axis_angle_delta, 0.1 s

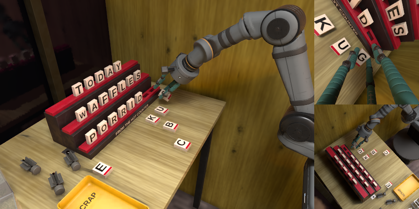R 731 -117 73, 63 -9 -77, 77 20 60, 43. Base. Camera 323 637 571, 41 -72 -55, -87 -50 0

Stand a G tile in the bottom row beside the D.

position: 1.3 0.5 1.4; rotation: -0.03 -0.98 -0.22 9.2; gripper: 4.1
base: 0.0 0.0 0.0
